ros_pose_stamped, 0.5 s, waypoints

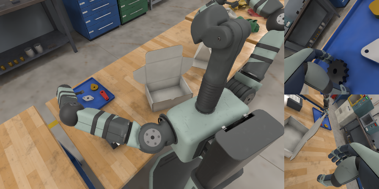R 438 -307 364, -1 0 -100, 50 86 0, 44, tips 12 12 105, 18 68 105, 3 68 105, -11 68 102. L 622 476 16, 0 0 -100, -98 -21 0, 70, tips 12 2 104, 19 -80 105, 5 -80 105, -8 -34 55. Base. Camera -174 327 814, 60 -25 -76, -45 -89 -7
right_pose: {position: {x: 0.4382, y: -0.3066, z: 0.3641}, orientation: {x: -0.261, y: -0.965, z: 0.001, w: 0.003}}
right_gripper: {position: 0.0438}
right_thumb: {thumb_x: 0.0123, thumb_y: 0.0116, thumb_z: 0.1047}
right_index: {index_x: 0.0179, index_y: 0.0679, index_z: 0.1050}
right_middle: {middle_x: 0.0032, middle_y: 0.0680, middle_z: 0.1048}
right_ring: {ring_x: -0.0107, ring_y: 0.0682, ring_z: 0.1017}
left_pose: {position: {x: 0.6215, y: 0.4762, z: 0.0159}, orientation: {x: -0.778, y: 0.629, z: -0.002, w: 0.001}}
left_gripper: {position: 0.0700}
left_thumb: {thumb_x: 0.0122, thumb_y: 0.0024, thumb_z: 0.1042}
left_index: {index_x: 0.0194, index_y: -0.0800, index_z: 0.1051}
left_middle: {middle_x: 0.0053, middle_y: -0.0805, middle_z: 0.1051}
left_ring: {ring_x: -0.0083, ring_y: -0.0341, ring_z: 0.0553}
base: {forward: 0.0000, left: 0.0000, turn_left: 0.000}

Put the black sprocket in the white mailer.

right_pose: {position: {x: 0.4378, y: -0.3066, z: 0.3642}, orientation: {x: -0.261, y: -0.965, z: 0.001, w: 0.003}}
right_gripper: {position: 0.0434}
right_thumb: {thumb_x: 0.0124, thumb_y: 0.0113, thumb_z: 0.1047}
right_index: {index_x: 0.0179, index_y: 0.0681, index_z: 0.1050}
right_middle: {middle_x: 0.0033, middle_y: 0.0681, middle_z: 0.1048}
right_ring: {ring_x: -0.0107, ring_y: 0.0675, ring_z: 0.1018}
left_pose: {position: {x: 0.6211, y: 0.4764, z: 0.0154}, orientation: {x: -0.778, y: 0.628, z: -0.001, w: 0.001}}
left_gripper: {position: 0.0387}
left_thumb: {thumb_x: 0.0123, thumb_y: -0.0131, thumb_z: 0.1043}
left_index: {index_x: 0.0201, index_y: -0.0652, index_z: 0.1051}
left_middle: {middle_x: 0.0052, middle_y: -0.0662, middle_z: 0.1050}
left_ring: {ring_x: -0.0082, ring_y: -0.0343, ring_z: 0.0554}
base: {forward: -0.0006, left: 0.0000, turn_left: 0.000}
